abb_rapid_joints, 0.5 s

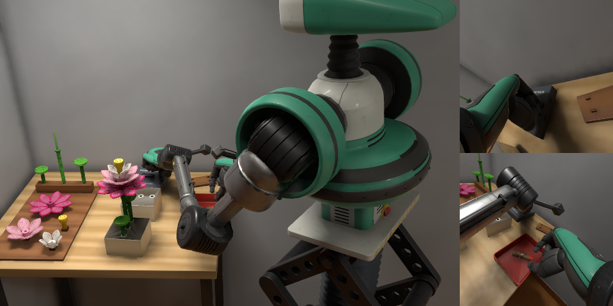R joints 24 20 -65 126 -20 -103 99, 374 5 81, 26 24 -94, 84 -53 9, 13, tips 15 27 125, 15 66 126, 6 43 74, -10 40 66, -22 39 60. L joints 37 9 -44 79 3 -43 26, 619 -25 40, 35 -10 -93, -86 37 -36, 0, tips 21 -44 80, 18 -46 124, 6 -44 74, -10 -40 66, -22 -38 60. Torso joints 268. Base. Camera -361 885 800, 54 -70 -46, -80 -61 -2
T_ROB_R: MoveAbsJ [24.4,20.5,-65.1,126.1,-19.6,-102.8,98.6], vmax, fine, tool0;
T_ROB_R: g_MoveTo 12.8;
T_ROB_R: Set_thumb [15.1,26.8,124.6];
T_ROB_R: Set_index [14.9,66.0,125.5];
T_ROB_R: Set_middle [6.3,43.2,73.7];
T_ROB_R: Set_ring [-9.7,40.0,65.7];
T_ROB_R: Set_little [-21.6,39.4,59.6];
T_ROB_L: MoveAbsJ [37.2,9.0,-43.6,79.0,3.4,-43.2,25.9], vmax, fine, tool0;
T_ROB_L: g_MoveTo 0.0;
T_ROB_L: Set_thumb [21.0,-43.6,80.4];
T_ROB_L: Set_index [17.6,-45.7,123.7];
T_ROB_L: Set_middle [6.2,-43.5,74.3];
T_ROB_L: Set_ring [-10.2,-40.0,66.0];
T_ROB_L: Set_little [-22.3,-38.4,59.8];
Set_torso [268.1];
Set_base [0.0,0.0,0.0];

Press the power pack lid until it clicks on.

T_ROB_R: MoveAbsJ [24.5,20.4,-64.8,126.0,-19.3,-102.7,98.5], vmax, fine, tool0;
T_ROB_R: g_MoveTo 12.5;
T_ROB_R: Set_thumb [15.0,27.1,124.6];
T_ROB_R: Set_index [14.8,65.4,125.4];
T_ROB_R: Set_middle [6.2,43.3,74.0];
T_ROB_R: Set_ring [-9.7,40.0,65.6];
T_ROB_R: Set_little [-21.2,39.5,59.1];
T_ROB_L: MoveAbsJ [37.4,9.0,-43.7,78.9,3.8,-44.4,25.6], vmax, fine, tool0;
T_ROB_L: Set_thumb [21.2,-44.4,80.5];
T_ROB_L: Set_index [16.4,-53.4,126.1];
T_ROB_L: Set_middle [6.0,-43.5,74.9];
T_ROB_L: Set_ring [-10.3,-40.1,66.3];
T_ROB_L: Set_little [-22.0,-38.5,60.2];
